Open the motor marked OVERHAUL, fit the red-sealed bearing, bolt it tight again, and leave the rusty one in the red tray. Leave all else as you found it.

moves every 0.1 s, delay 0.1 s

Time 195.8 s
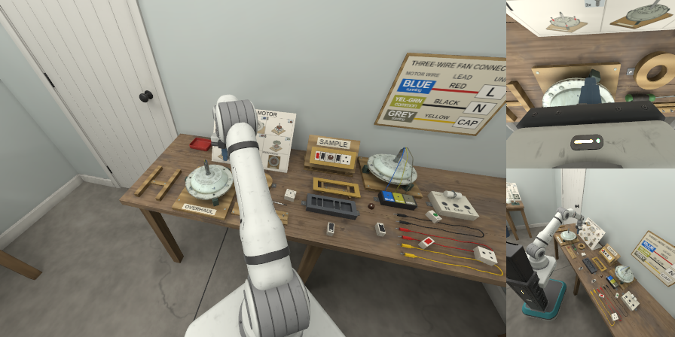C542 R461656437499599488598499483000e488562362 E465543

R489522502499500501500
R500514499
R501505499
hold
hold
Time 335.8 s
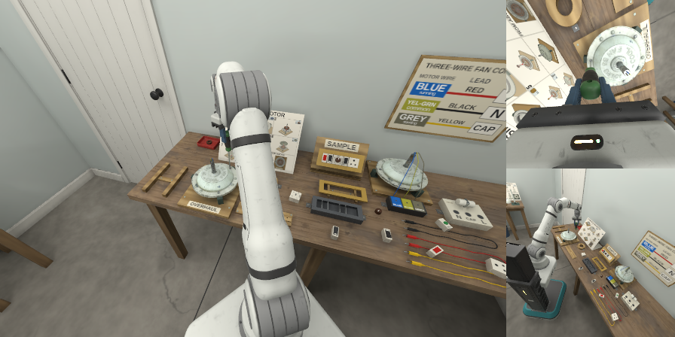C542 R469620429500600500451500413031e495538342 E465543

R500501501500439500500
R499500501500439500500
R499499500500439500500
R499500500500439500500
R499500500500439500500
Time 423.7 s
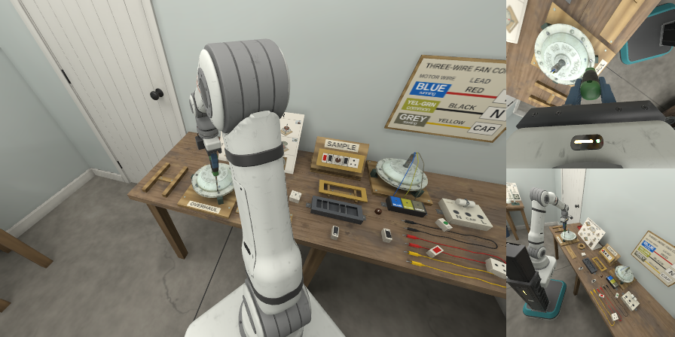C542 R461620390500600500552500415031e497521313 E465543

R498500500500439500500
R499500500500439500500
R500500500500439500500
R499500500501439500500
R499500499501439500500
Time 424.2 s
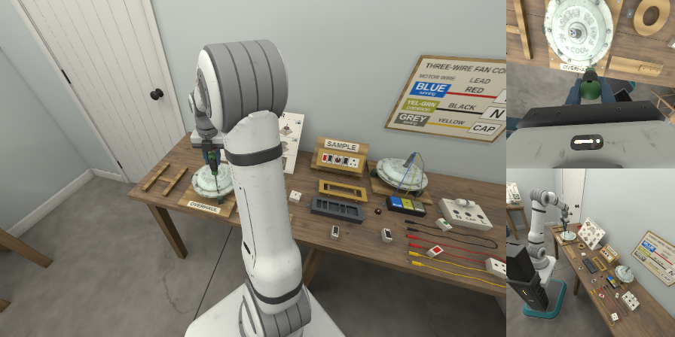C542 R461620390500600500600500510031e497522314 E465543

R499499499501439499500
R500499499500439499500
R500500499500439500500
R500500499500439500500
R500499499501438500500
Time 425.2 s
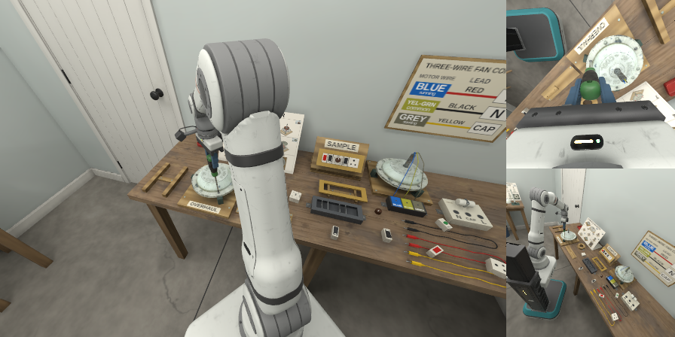C542 R461620389500600500432500573031e497521313 E465543

hold
hold
R499501500
R499503500
R500507500
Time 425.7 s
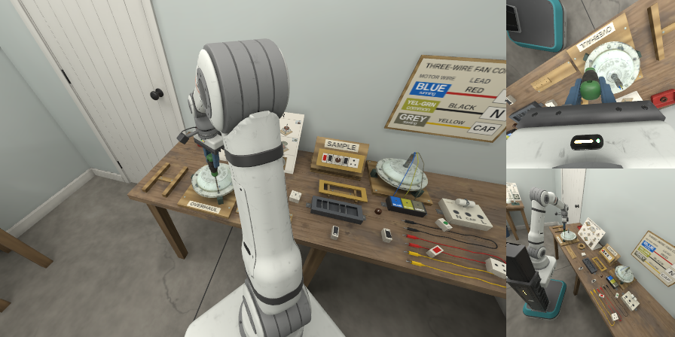C542 R461620389500600500423500564031e497521313 E465543

R501510500
R500507499
R500507499
hold
hold
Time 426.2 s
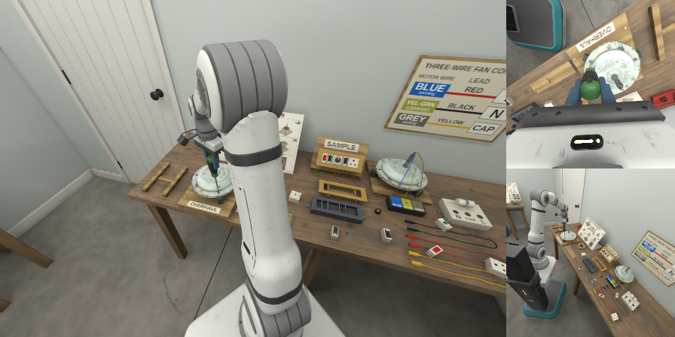C542 R460622389500600501423499564031e496521314 E465543

R500507500499525500500
R500507501499550500500
R500507501499560500500
R500506500499561500500
R500506500499562500500
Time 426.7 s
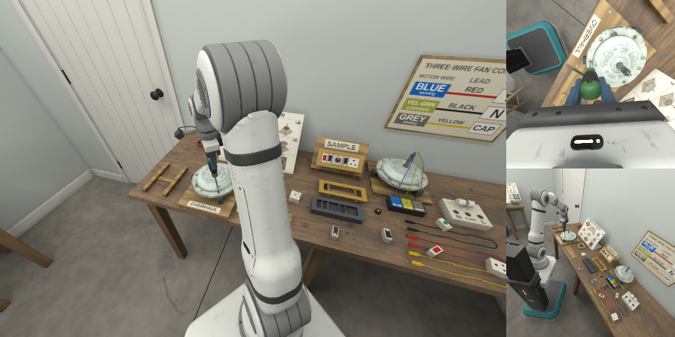C542 R460622389500600500459500591031e496522314 E465543

R500506501499562500500
R500506501499562501500
R500506500499562501500
R500506500499562501500
R500506500499562501500
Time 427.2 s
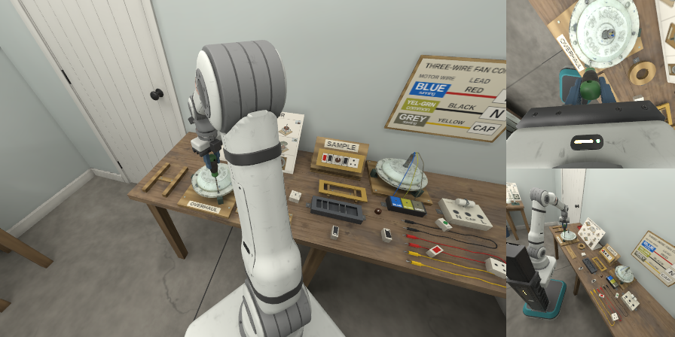C542 R460622390500600501573499568031e496522314 E465543

R500506500499562501500
R500506500499562502500
R500506500499562502500
R500506500500562502500
R500506499500562501500
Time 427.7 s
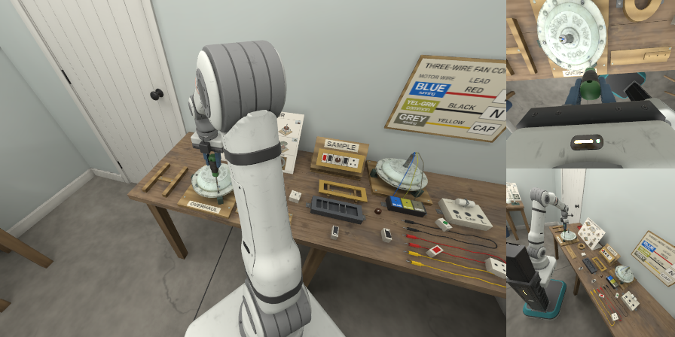C542 R461622390501600500593499464031e496522315 E465543

R500506500500560501500
R500506500500547501500
R500506500500532501500
R500506500500525501500
R499506500500523501500
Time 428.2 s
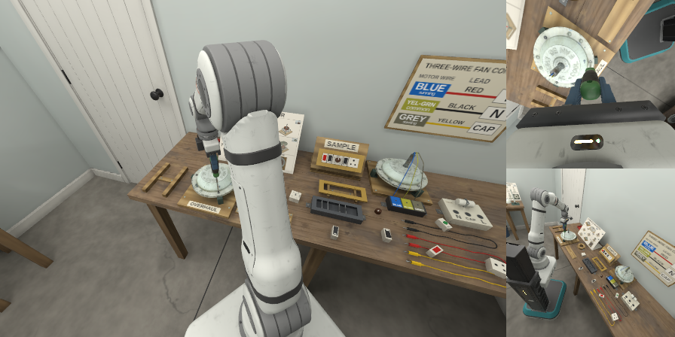C542 R461622390501600500533500406031e496522315 E465543

R499506500500523501500
R500500501500498500500
R500500501
hold
hold
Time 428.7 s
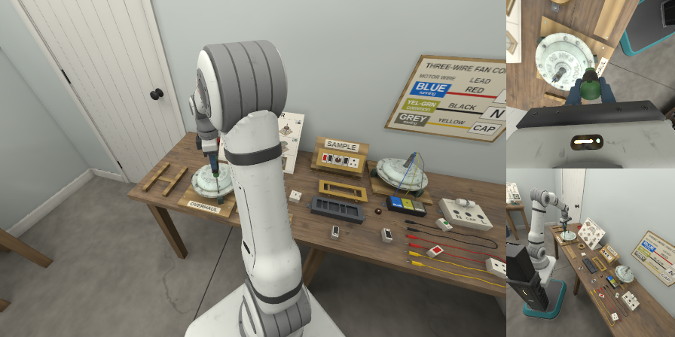C542 R461622389501600499520499402031e497522314 E465543

hold
R500492500
R500484499
R502477495
R505473490
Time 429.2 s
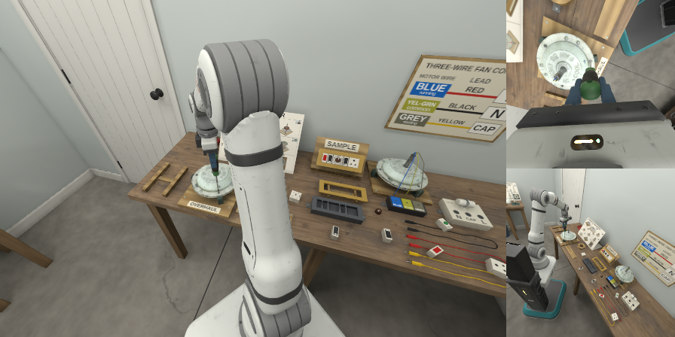C542 R461619389501600500520500402031e497521313 E465543

R510469479
R515466469
R517467464
R516471465
R513478473
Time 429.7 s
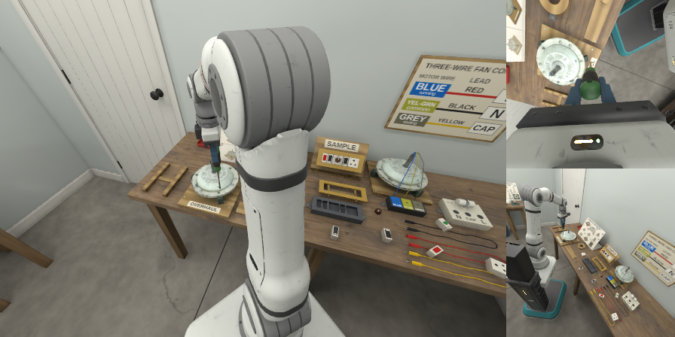C542 R467603378500600500520500402031e504516297 E465543

R509485482
R505493491
hold
hold
hold
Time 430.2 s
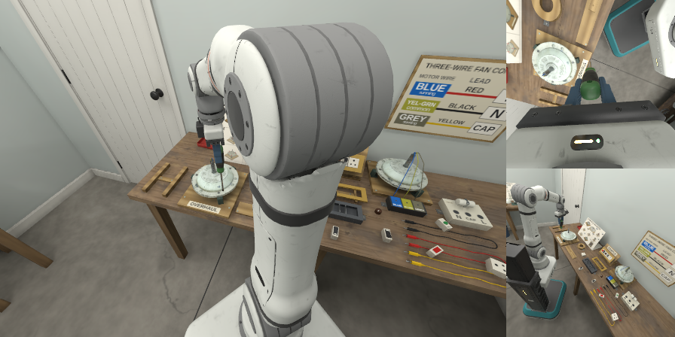C542 R472596369501600500520500402031e509515287 E465543

B500500499
B500500494
B500500487
B500500477
B500500467
B500500458
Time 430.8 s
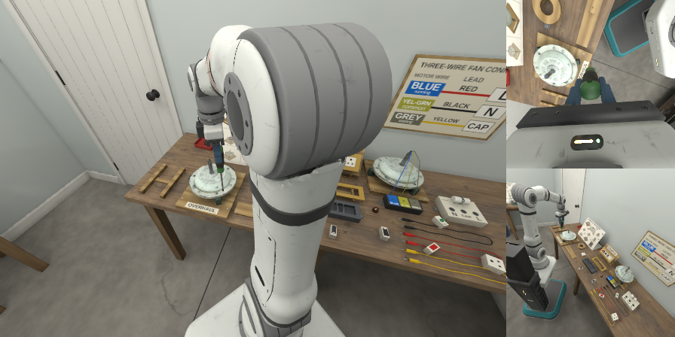C542 R472596369501600500520500402031e509515287 E465543

B500500450
R501499500 B500499441
B500499432
B500498422
B500498414
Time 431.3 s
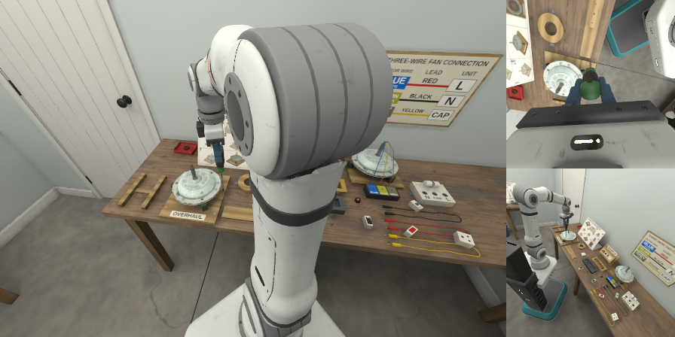C542 R472596369501600500520500402031e509515287 E465543

R501500501 B500498407
R501500500 B500497402
B500497395
B500497391
B500496385
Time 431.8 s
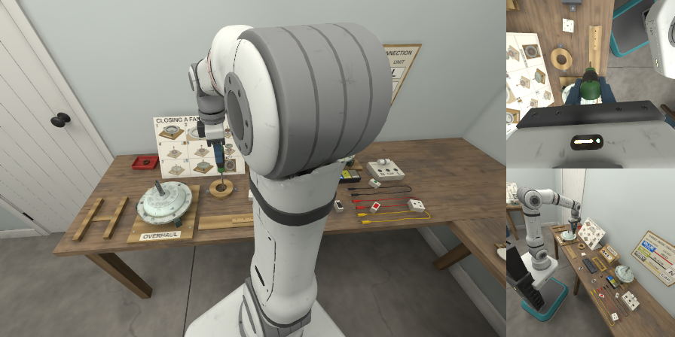C542 R472596369501600500520499402031e508515287 E465543

B501494382
B500495378
R500499499 B498495375
B498492376
B498490378
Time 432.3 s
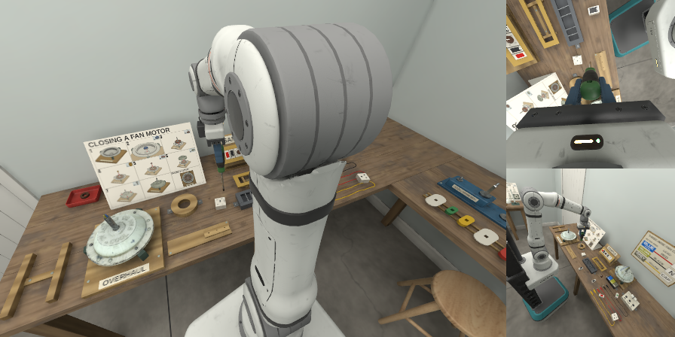C542 R472595370501600500520500402031e509515287 E465543

B495493376
B497489377
B500484388
B496489393
B496488390
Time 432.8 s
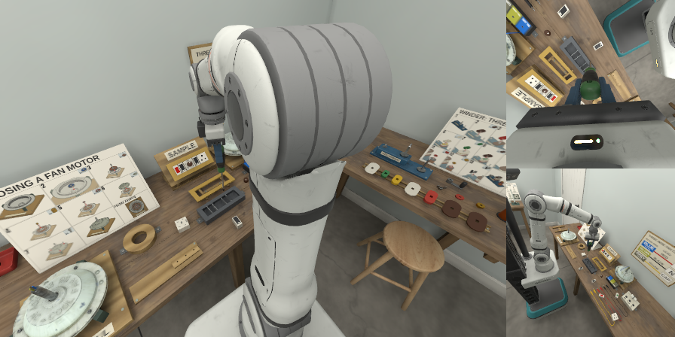C543 R472597369501600498520498402031e508515285 E465543

B500482401
B498484398
B498484396
B503479406
B504479412
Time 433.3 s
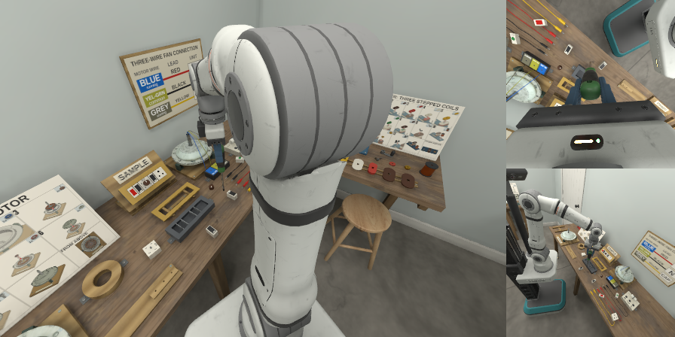C542 R472595370501600501520501402031e509514288 E465543

B502482421
R498497493 B504480428
B505478438
R500502504 B502480444
B502479450
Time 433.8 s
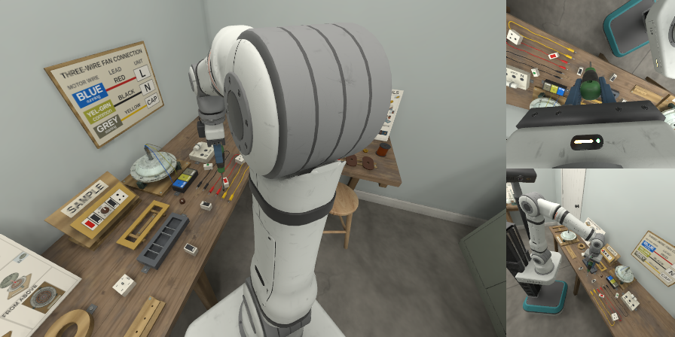C542 R472597369501600499520499402031e509515286 E465543

R500499499 B502477461
B501478467
R499499498 B501478474
B502477483
R500500501
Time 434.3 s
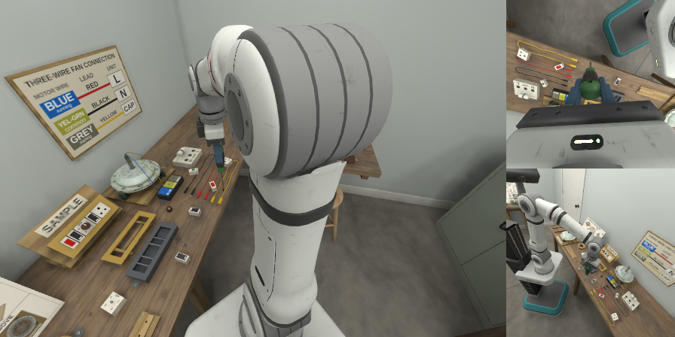C542 R472596369501600500520500402031e509515287 E465543

hold
hold
hold
hold
hold
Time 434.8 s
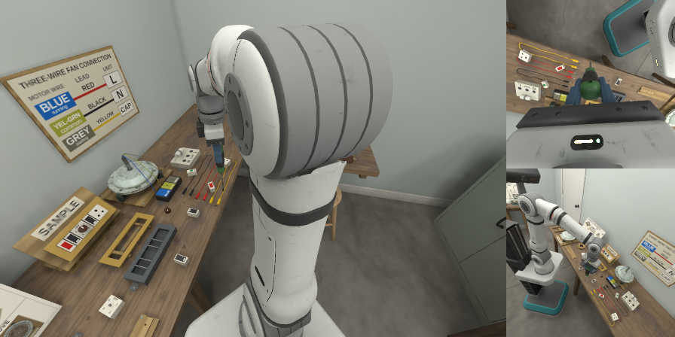C542 R472596369501600500520500402031e509515287 E465543

R500501500500498500500 B500500500
R500511500500487500500
R500523500500475500500
R500532503500462500500
R499534509500453501500
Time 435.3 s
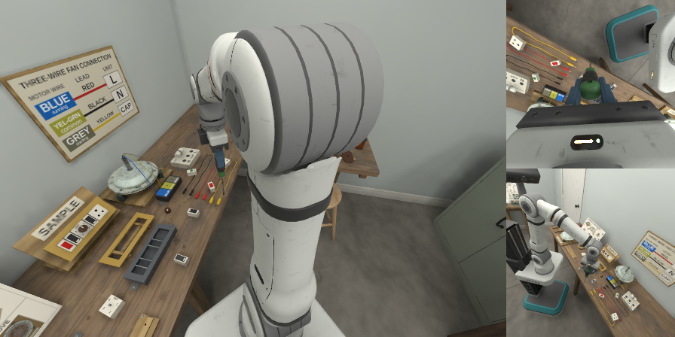C542 R472602369501600500544499410031e508515288 E465543

R496528519500449501500
R493518529501448500500
R491508539501448500500
R489502545501448500500
R489500548501448500500
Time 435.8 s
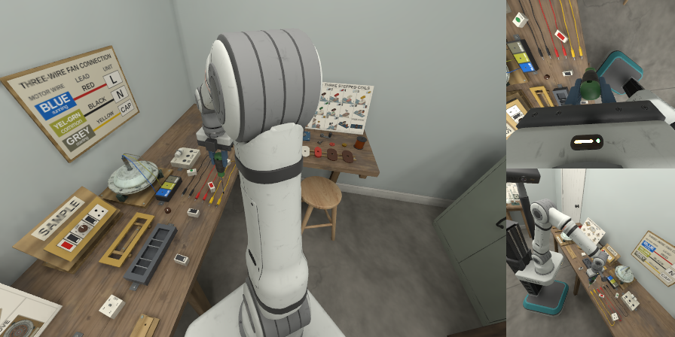C542 R468613384500600500598500483031e503517303 E465543

R489500548501448499500
R489500548501448500500
R489500547500448500500
R489500546501448500500
R489499546501448500500
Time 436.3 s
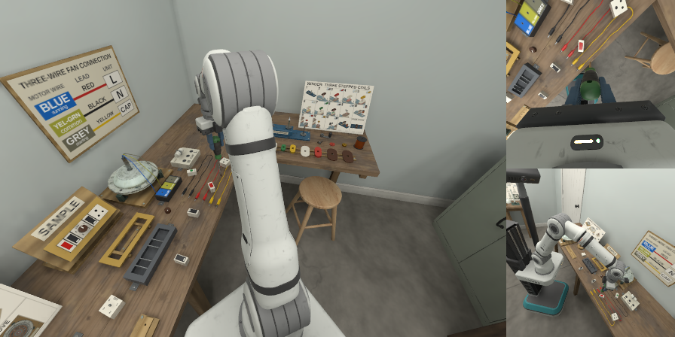C542 R462613409500600499571501570031e495526324 E465543

R490499547501448500500
R490500547501448500500
R489503546502448498500
R488506546503448497500
R485514545506449494500
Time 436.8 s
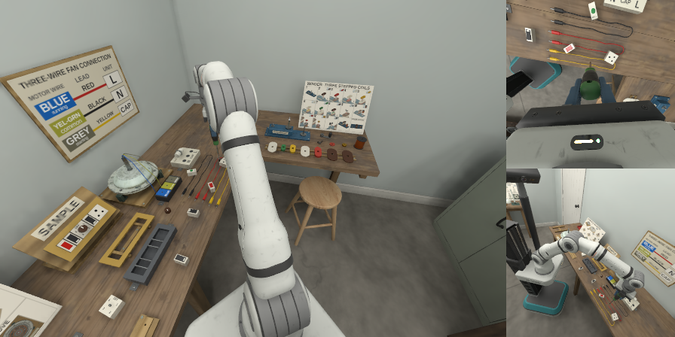C542 R455614433502600501483500599031e489542345 E465543

R484521544509450491500
R481526542512451488500
R479529541514452488500
R481533537513458489500
R485535530510467491500
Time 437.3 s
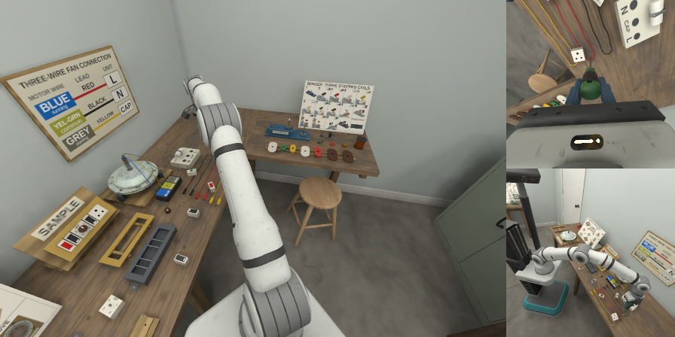C542 R446627456510597523412497548031e479560357 E465543

R491532519506480495500
R496526509503492498500
R500514502502498500500
hold
hold
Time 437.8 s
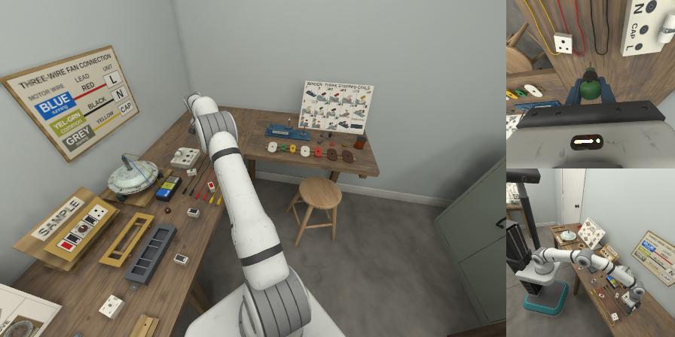C542 R442640463509594533403500525031e476568361 E465543

hold
R498504494498500500508
R497508488497500501500
R495510483497500501500
R495511481495500501500
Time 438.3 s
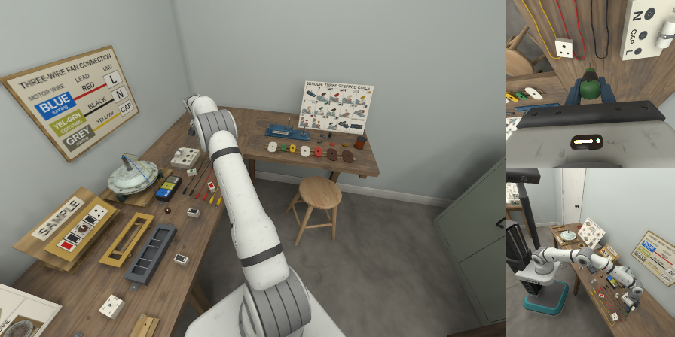C542 R441642460508595531403500525032e476566360 E465543

R494513480494500502500
R494515480494500502500
R494517478494500502500
R494519478493500502500
R495522479492500502500
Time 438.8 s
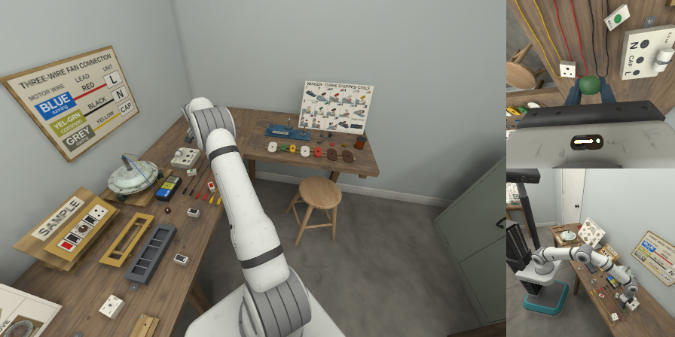C542 R438649449506597523403500525032e475563357 E465543

R495524481492500502500
R495526482493500502500
R495525484493500502500
R496524486493500502500
R497524489494500502500
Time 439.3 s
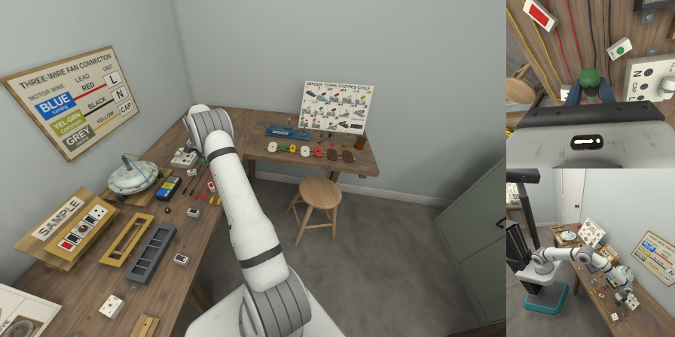C542 R436662439503599510403500525032e474565358 E465543

R498522491495500502500
R498520493495500502500
R499517494495500501500
R499514496496500501500
R500509498
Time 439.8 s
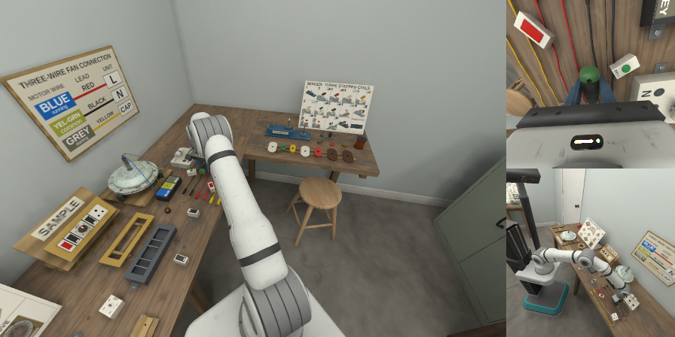C542 R435673435501600501403500525032e473570361 E465543

hold
hold
hold
R500501500
R500503500
R500505499
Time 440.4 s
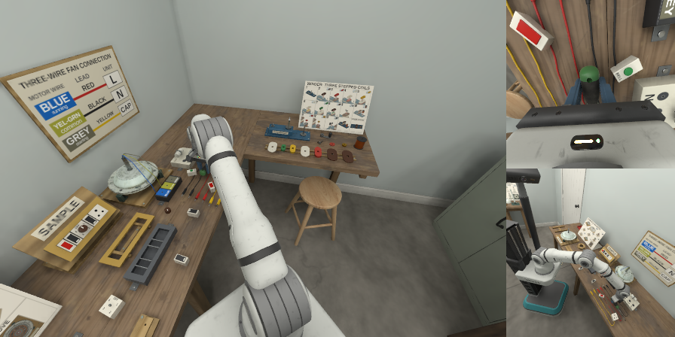C542 R435675435500600501403500525032e473572362 E465543

R500506499
R500506500
R500506500
R500504500
R500499500
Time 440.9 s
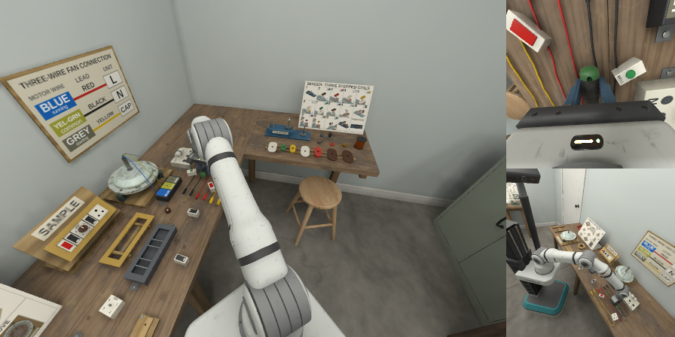C542 R435677435500600501403500525032e472574362 E465543

hold
hold
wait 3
R500499500500500500512
hold
hold
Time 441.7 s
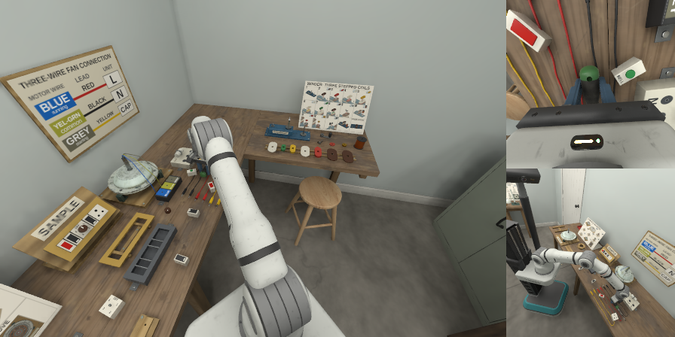C542 R435677435500600500403500525031e472574362 E465543

hold
hold
hold
hold
hold
R501486500
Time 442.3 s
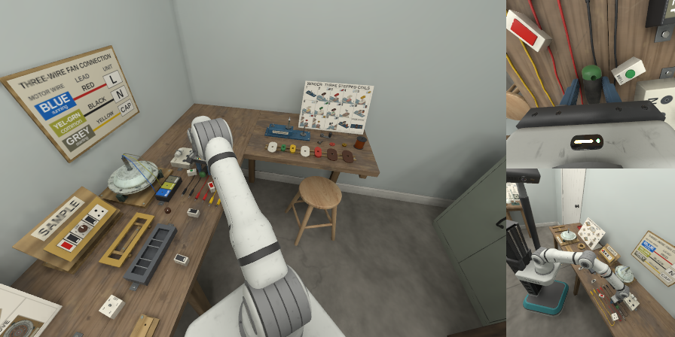C542 R435677435500600500403500525043e472574362 E465543

R501471500
R503456499
R506448498
R516446496
R525449494
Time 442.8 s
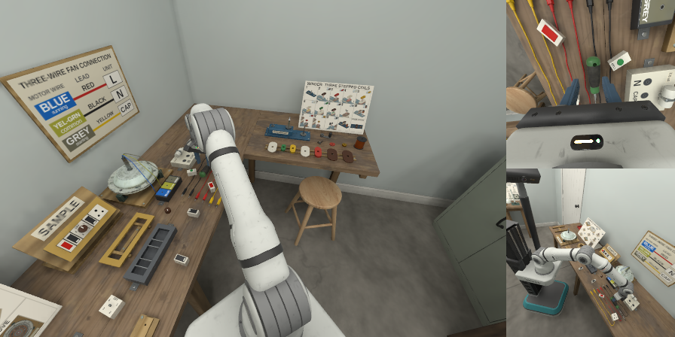C542 R437658434500600500403500525043e475565358 E465543

R530453493
R529458493
R524468494
R517478495
R508490497
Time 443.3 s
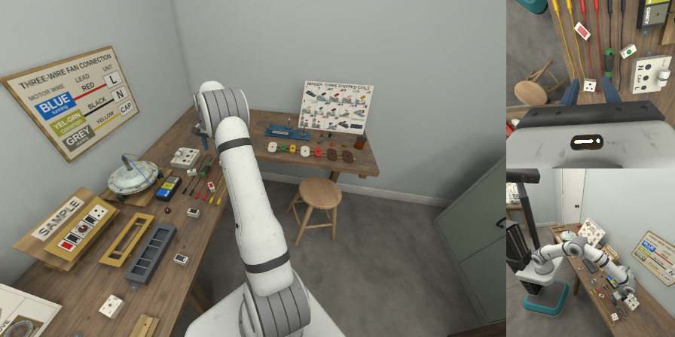C542 R451636432500600500403500525043e484549350 E465543

R502496500
hold
hold
hold
hold
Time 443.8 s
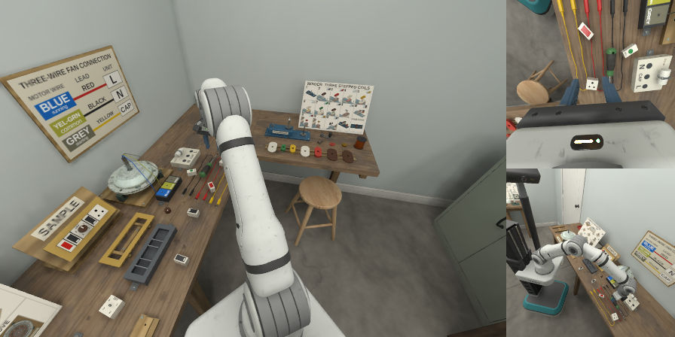C542 R452635431500600500403500525043e486547349 E465543

hold
hold
hold
hold
hold
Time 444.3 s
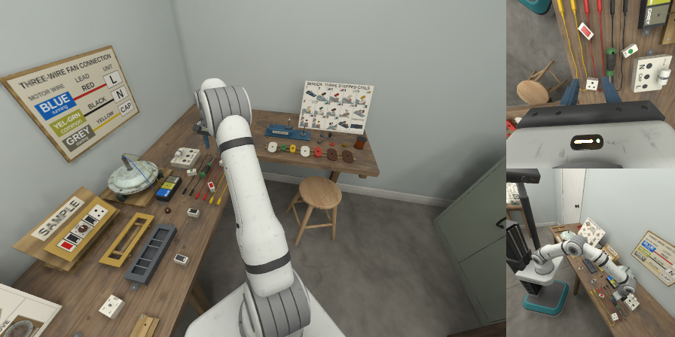C542 R452635431500600500403500525043e486547349 E465543

done
